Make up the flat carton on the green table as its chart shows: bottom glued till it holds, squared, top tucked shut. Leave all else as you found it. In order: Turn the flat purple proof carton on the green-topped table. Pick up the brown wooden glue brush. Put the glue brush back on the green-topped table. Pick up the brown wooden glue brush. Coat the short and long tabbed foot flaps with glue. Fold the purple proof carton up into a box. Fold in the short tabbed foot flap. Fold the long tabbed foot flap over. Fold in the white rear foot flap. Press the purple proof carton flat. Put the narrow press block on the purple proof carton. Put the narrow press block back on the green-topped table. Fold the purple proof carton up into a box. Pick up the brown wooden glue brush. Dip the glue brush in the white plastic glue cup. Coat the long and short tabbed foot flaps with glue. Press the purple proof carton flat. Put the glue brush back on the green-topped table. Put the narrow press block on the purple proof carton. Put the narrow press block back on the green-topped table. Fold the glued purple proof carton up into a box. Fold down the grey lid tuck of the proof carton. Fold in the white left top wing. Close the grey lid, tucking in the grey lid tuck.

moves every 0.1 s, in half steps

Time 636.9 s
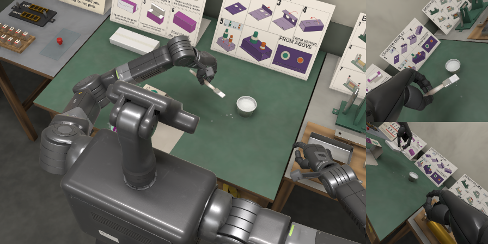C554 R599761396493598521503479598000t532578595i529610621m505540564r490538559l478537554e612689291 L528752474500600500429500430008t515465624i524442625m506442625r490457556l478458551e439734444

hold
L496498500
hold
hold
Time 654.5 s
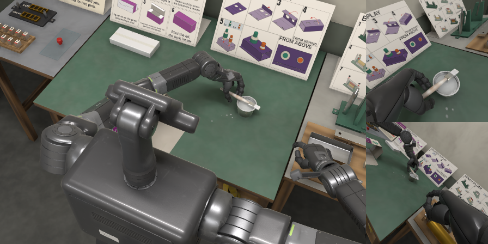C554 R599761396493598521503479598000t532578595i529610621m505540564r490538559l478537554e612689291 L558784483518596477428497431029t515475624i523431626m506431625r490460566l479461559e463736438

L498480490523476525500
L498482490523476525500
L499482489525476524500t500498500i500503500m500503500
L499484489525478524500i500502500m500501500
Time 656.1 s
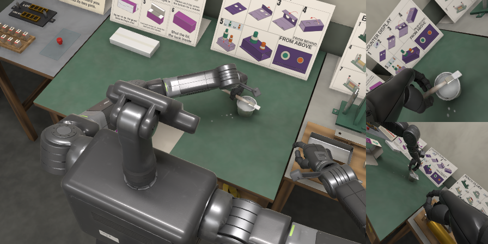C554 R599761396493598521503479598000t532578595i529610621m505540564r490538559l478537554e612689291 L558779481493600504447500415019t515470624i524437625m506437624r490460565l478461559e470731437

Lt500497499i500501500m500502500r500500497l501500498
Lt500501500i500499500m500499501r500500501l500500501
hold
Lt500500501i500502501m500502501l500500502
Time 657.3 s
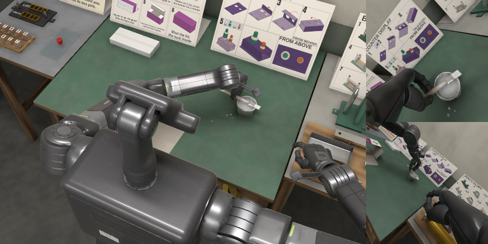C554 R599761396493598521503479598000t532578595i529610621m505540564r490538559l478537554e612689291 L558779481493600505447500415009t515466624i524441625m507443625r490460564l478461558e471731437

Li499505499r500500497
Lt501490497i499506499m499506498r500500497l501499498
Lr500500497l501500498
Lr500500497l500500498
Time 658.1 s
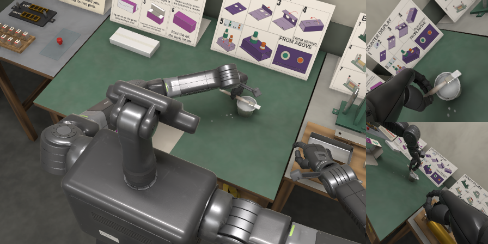C554 R599761396493598521503479598000t532578595i529610621m505540564r490538559l478537554e612689291 L558779481493600505447500415010t515467624i524441626m507442626r491460560l479460554e471731437

Lt500501500i500498500m500498500
Lt500502500i500498500m499498500
hold
L498498501i500498500m500498500
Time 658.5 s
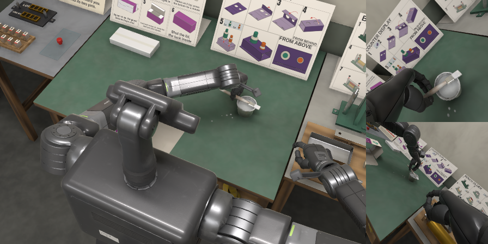C554 R599761396493598521503479598000t532578595i529610621m505540564r490538559l478537554e612689291 L558779481493600505447500415014t515469624i524439626m506440626r491460561l479460555e471731437

Li500498500m500497500r500500502l500500502
Lr500499503l501501502
Lr499499504l501501503
L497498499r500500502l500500502
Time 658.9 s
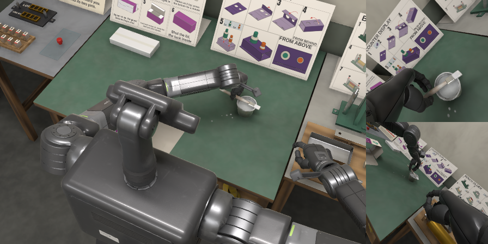C554 R599761396493598521503479598000t532578595i529610621m505540564r490538559l478537554e612689291 L558779481493600505447500415016t515469624i524437626m506437626r490460565l479461558e471731437

L497500499m500500499r500500502l500500502
Lr500500501
Ll500500501
hold
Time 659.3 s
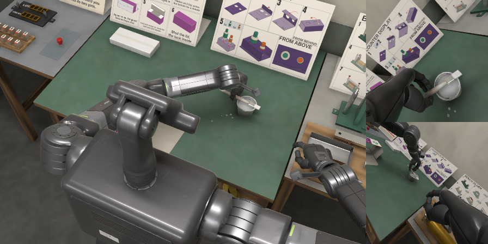C554 R599761396493598521503479598000t532578595i529610621m505540564r490538559l478537554e612689291 L558779481493600505447500415016t515469624i524437626m506438625r490460566l479461559e471731437

hold
Lt500496500i500506499m500504500
hold
Lt500496500i500506500m500504500
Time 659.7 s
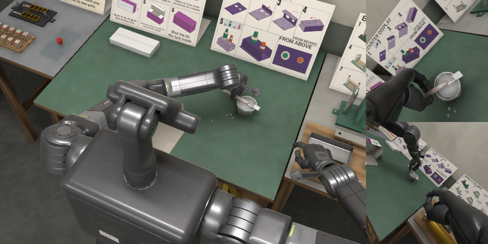C554 R599761396493598521503479598000t532578595i529610621m505540564r490538559l478537554e612689291 L558779481493600505447500415011t515467624i524441625m506441625r490460566l479461559e471731437

Lt500501500i500499500m500504500
Lt500498500i499501500m501500500
Lt501493498i499503499m500501499r500500499l500500499
Lt501488496i499505498m500502498r500500497l501500497
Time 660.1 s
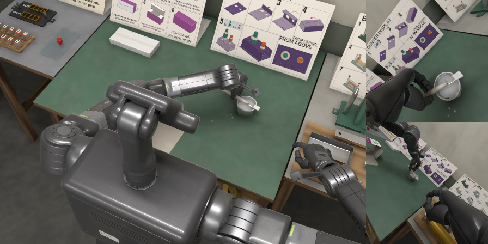C554 R599761396493598521503479598000t532578595i529610621m505540564r490538559l478537554e612689291 L558779481493600505447500415010t515466624i524442626m506441625r490460565l478461559e471731437

Lt501488496i499505498m500505498
Li499506498r500500497l501499497
Lr500500497l501499497
hold
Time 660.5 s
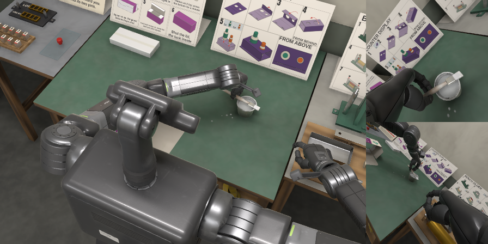C554 R599761396493598521503479598000t532578595i529610621m505540564r490538559l478537554e612689291 L558779481493600505447500415008t515465624i524442625m507441625r490460561l479460555e471731437

Lm499505498r500500497l500500498
hold
L497496499r500499497l500500498
L497488499
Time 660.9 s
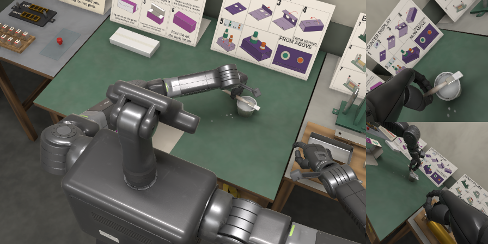C554 R599761396493598521503479598000t532578595i529610621m505540564r490538559l478537554e612689291 L558779481493600505447500415008t515465624i524442625m506441625r490459558l479460553e471731437

L497478499
L499470503502504499500r499499499l500499499
L500470504504510500500
L503474512511520499500
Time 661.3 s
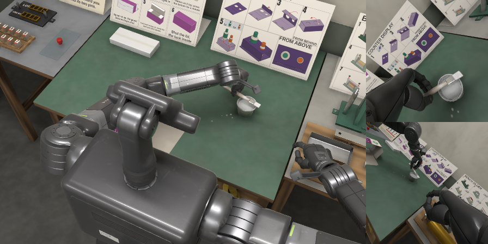C554 R599761396493598521503479598000t532578595i529610621m505540564r490538559l478537554e612689291 L558774481493600507444502417008t515465624i524442625m506441625r490458557l479459551e470730438

L506478517517528499500r500499499l500499499
L508482521520534499500
L509482520521536499500
L510482517521538499500e485488514
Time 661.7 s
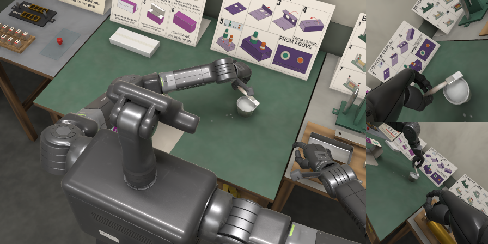C554 R599761396493598521503479598000t532578595i529610621m505540564r490538559l478537554e612689291 L560771486497598521427512433008t515465624i524442625m506441625r490458556l478458551e467729440

L512482516521538499500
L511482515521536499500
L512482512521536499500
L511480510521536499500
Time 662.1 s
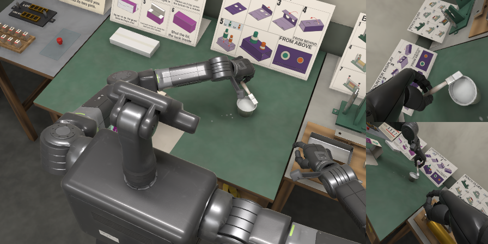C554 R599761396493598521503479598000t532578595i529610621m505540564r490538559l478537554e612689291 L563768489504594534413520455008t515465624i524442625m506441625r490458556l478458551e464727442

L512480507521536499500
L513480505521536499500
L513480505521536499500
L514480502521536499500
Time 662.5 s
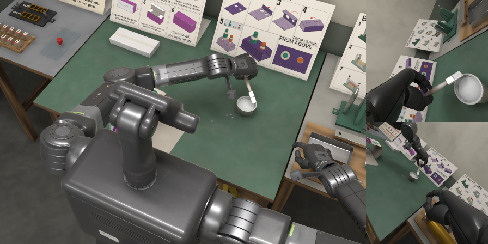C554 R599761396493598521503479598000t532578595i529610621m505540564r490538559l478537554e612689291 L567764491514588545405525480008t515465624i524442625m506441625r490458556l478458551e462725444

L513480500521536499500
L514482498520536499500
L513480496520538499500
L513480494520538499500
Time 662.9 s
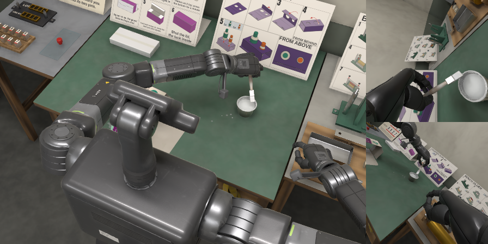C554 R599761396493598521503479598000t532578595i529610621m505540564r490538559l478537554e612689291 L571761491526581552404526507008t515465624i524442625m506441625r490458556l478458551e461722445

L512480492521536499500
L511482490521536499500
L510482489522536500500
L509482487522536500500
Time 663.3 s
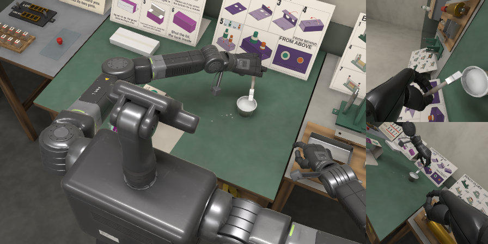C554 R599761396493598521503479598000t532578595i529610621m505540564r490538559l478537554e612689291 L573758489539574556408523533008t515465624i524442625m506441625r490458556l478458551e460718446

L508482485521536499500
L509484482521538499500
L507486481521538499500
L506486480522538500500
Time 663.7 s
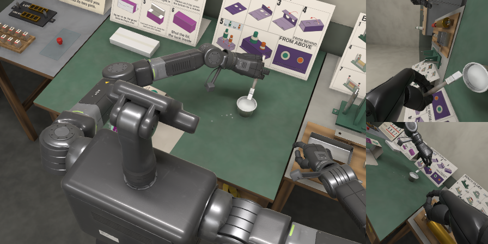C554 R599761396493598521503479598000t532578595i529610621m505540564r490538559l478537554e612689291 L576755486553566554420518557008t515465624i524442625m506441625r490458556l478458551e461721445

L503486479522536500500
L503484479521536499500e511506495
L501488475521538499500
L500490476521538499500
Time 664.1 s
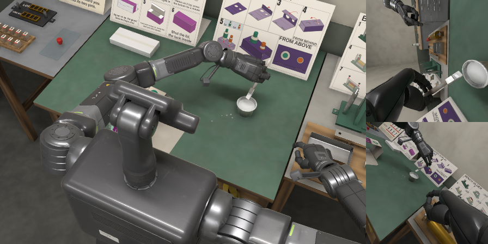C554 R599761396493598521503479598000t532578595i529610621m505540564r490538559l478537554e612689291 L577752481566558548436509576008t515465624i524442625m506441625r490458556l478458551e463723444

L498498477521536499500
L496514482518528500500
L496534487512520501500
L497544493
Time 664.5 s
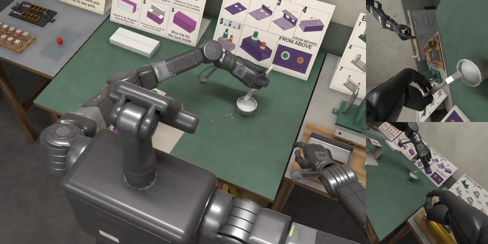C554 R599761396493598521503479598000t532578595i529610621m505540564r490538559l478537554e612689291 L578756478573553542450500587008t515465624i524442625m506441625r490458556l478458551e465726442

L498546496
L497534499
L496526497
L497518499
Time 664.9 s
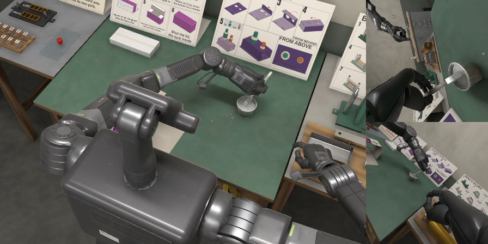C554 R599761396493598521503479598000t532578595i529610621m505540564r490538559l478537554e612689291 L578763478574553542450500587008t515465624i524442625m506441625r490458556l478458551e466729440

L497516499
L497516499t501490497m500506497
L498514501
L500508500
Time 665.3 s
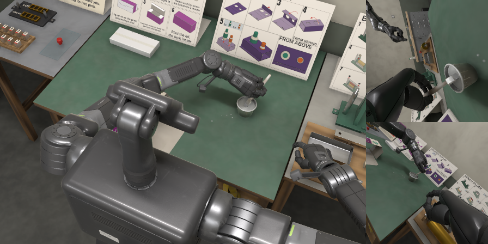C554 R599761396493598521503479598000t532578595i529610621m505540564r490538559l478537554e612689291 L578766478573553542450500587008t515465624i524442625m506442625r490458556l478458551e467731439

L500500500
L500498500
L501496502
L500486500
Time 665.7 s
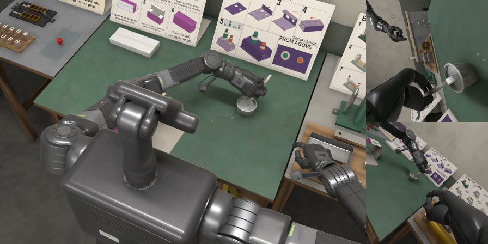C554 R599761396493598521503479598000t532578595i529610621m505540564r490538559l478537554e612689291 L578766478573553542450500587008t515465624i524442625m507442625r490458556l478458551e469731439

L497476499
L495470498e488486512
L495470498e488484512
L495470498e490484511
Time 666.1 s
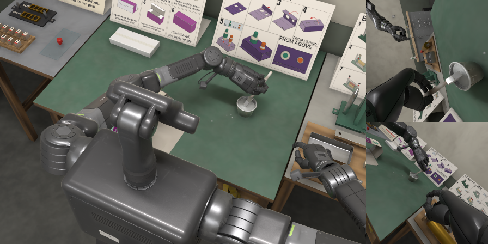C554 R599761396493598521503479598000t532578595i529610621m505540564r490538559l478537554e612689291 L578762478573553542450500587008t515465624i524442625m507442624r490458556l478458551e467729440

L495470498
L495480498
L496490497
hold
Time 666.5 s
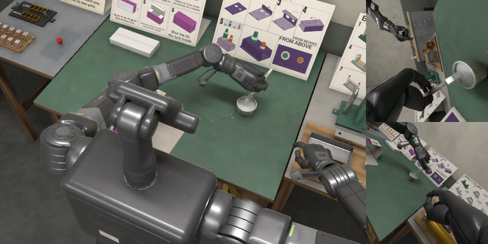C554 R599761396493598521503479598000t532578595i529610621m505540564r490538559l478537554e612689291 L578759478573553542450500587008t515465624i524442625m507442624r490458556l478458551e466727442

hold
hold
hold
hold
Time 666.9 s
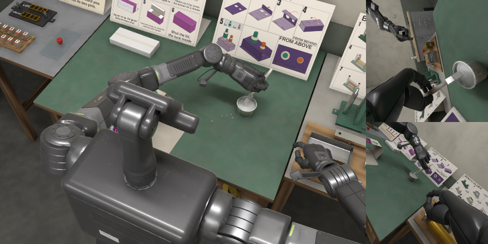C554 R599761396493598521503479598000t532578595i529610621m505540564r490538559l478537554e612689291 L578759478573553542450500587008t515465624i524442625m507442624r490458556l478458551e466727442

L497494499
L496474502500498500500
L496456506497492499500
L493458514491482500500
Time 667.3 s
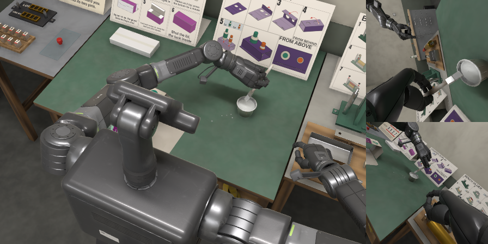C554 R599761396493598521503479598000t532578595i529610621m505540564r490538559l478537554e612689291 L577754479572554544448501585008t515465624i524442625m507442624r490458556l478458551e465725443

L492478520482472500500
L490492525480464501500
L488496526480462501500
L485498525480464501500
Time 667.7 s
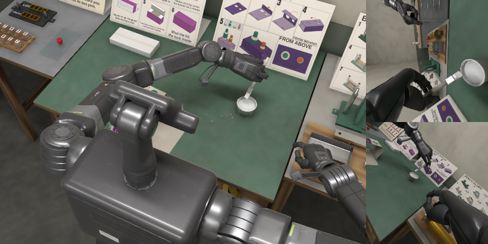C554 R599761396493598521503479598000t532578595i529610621m505540564r490538559l478537554e612689291 L575753484561560552430511570008t515465624i524442625m507442624r490458556l478458551e461724444

L484498523480464501500e482476513
L482500522480462501500e483468515
L483500519480462501500e485462514
L480504518479464499500e486462513
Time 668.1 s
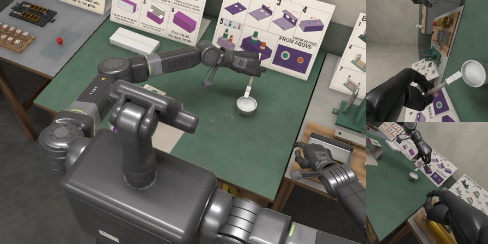C554 R599761396493598521503479598000t532578595i529610621m505540564r490538559l478537554e612689291 L572754488547568556415518549008t515465624i524442625m507442624r490458556l478458551e458718447

L479504517479464499500e491458513
L478502515479464501500e494464510
L478502515479464501500e496474506
L477504513479462501500
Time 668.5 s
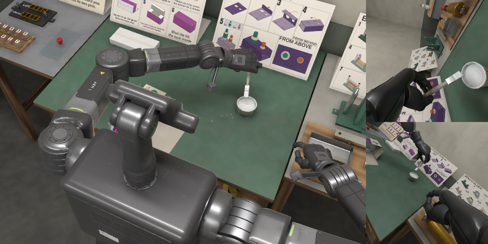C554 R599761396493598521503479598000t532578595i529610621m505540564r490538559l478537554e612689291 L568755491533576556406522525008t515465624i524442625m507442624r490458556l478458551e456712449

L475506512480462501500
L474504510479462499500
L475504508479464499500
L482502504487476500500
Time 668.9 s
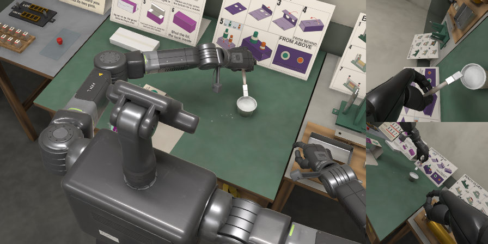C554 R598761396493598521503479598000t532578595i529610621m505540564r490538559l478537554e612689291 L563757493520583552403524499008t515465624i524442625m507442624r490458556l478458551e455714449

hold
hold
L497498499500500500500
hold
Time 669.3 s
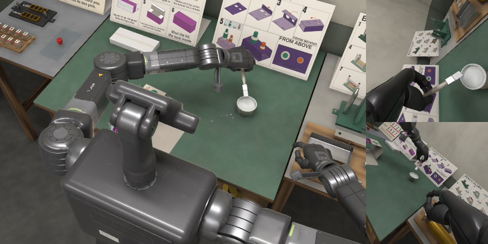C554 R599761396493598521503479598000t532578595i529610621m505540564r490538559l478537554e612689291 L563757493519584552403524497008t515465624i524442625m507442624r490458556l478458551e455714449

L493498499496492500500
L485502501489480501500
L477504502482468500500
L472506502480462501500
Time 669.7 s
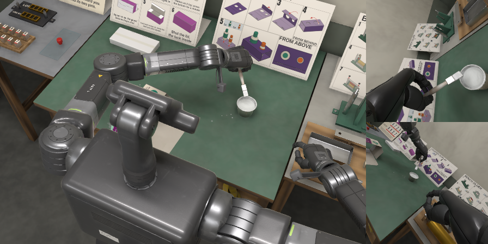C554 R599761396493598521503479598000t532578595i529610621m505540564r490538559l478537554e612689291 L560758493512588547404523481008t515465624i524442625m507442624r490458556l478458551e455715449

L471504500480462501500
L474506497480464501500
L473506495479464501500e508498498
L474506492479462501500e508496498
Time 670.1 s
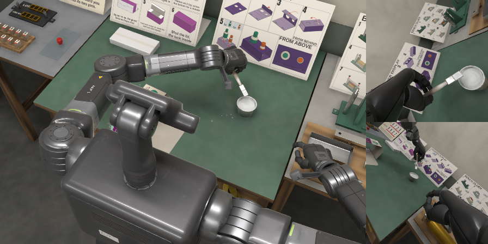C554 R599761396493598521503479598000t532578595i529610621m505540564r490538559l478537554e612689291 L554760493501593536412518456008t515465624i524442625m507442624r490458556l478458551e455717448

L473504491480462501500e511496499
L474506488480464501500
L474504488481464502500
L477504484479464501500
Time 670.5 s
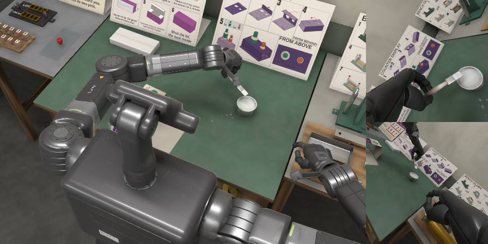C554 R599761396493598521503479598000t532578595i529610621m505540564r490538559l478537554e612689291 L550761490493597523425510434008t515465624i524442625m507442624r490458556l478458551e456717448

L477504484479462501500
L476504483479462501500
L482502486485470501500
L489498492492484502500
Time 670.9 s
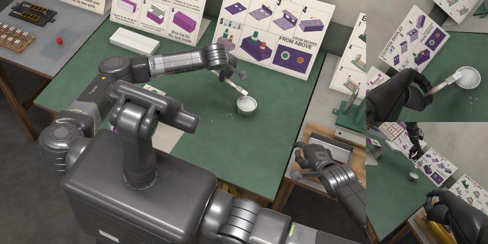C554 R599761396493598521503479598000t532578595i529610621m505540564r490538559l478537554e612689291 L546763487489599509442501419008t515465624i524442625m507442624r490458556l478458551e459717447

L496498495
L497496499
hold
Lm499505498
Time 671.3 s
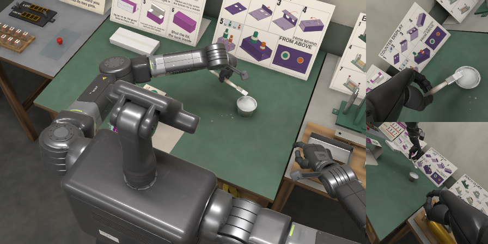C554 R599761396493598521503479598000t532578595i529610621m505540564r490538559l478537554e612689291 L546762487488599508442500418008t515465624i524442625m506442624r490458556l478458551e459717447

B498505500
B495516500
B491529500
B487540500
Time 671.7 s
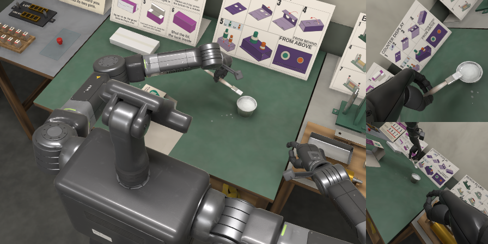C554 R592761397492598521503479598000t532578595i529610621m505540564r490538559l478537554e606689292 L539763488488599508442500418008t515465624i524442625m506442625r490458556l478458551e453717448

B484550501
B482558501
B480564500
B479565500
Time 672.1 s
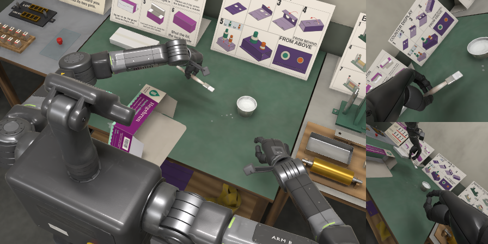C554 R565761401493598521502479598000t532578595i529610621m505540564r490538559l478537554e583689295 L513762491488599508442500418008t515465624i524442625m506442625r490458556l478458551e429717451

B480565500
B481562501
B483556500
B485546500
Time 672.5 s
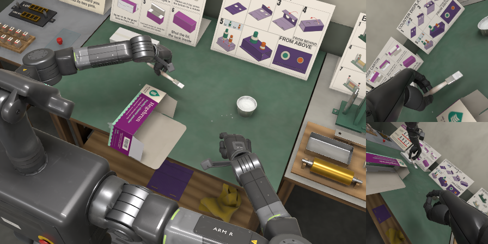C554 R539761404493598521502479598000t532578595i529610621m505540564r490538559l478537554e556689299 L487762495489599508442500418008t515465624i524442625m506442625r490458556l478458551e403717455

B488536500
B492525500
B496514500
hold
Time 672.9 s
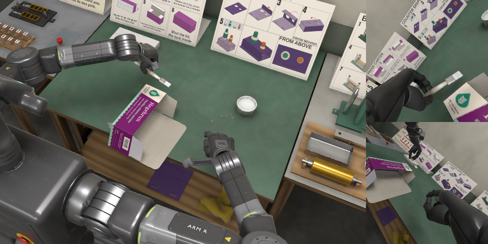C554 R530761406493598521502479598000t532578595i529610621m505540564r490538559l478537554e545689301 L477762496489599508442500418008t515465624i524442625m506442625r490458556l478458551e392717456

hold
hold
L497498499
hold
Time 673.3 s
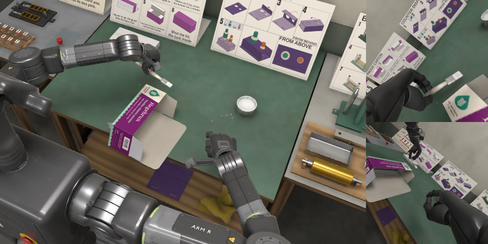C554 R531761405493598521502479598000t532578595i529610621m505540564r490538559l478537554e545689301 L479762496488599508442500418008t515465624i524442625m506442625r490458556l478458551e392717456

Lm500504499
hold
hold
hold
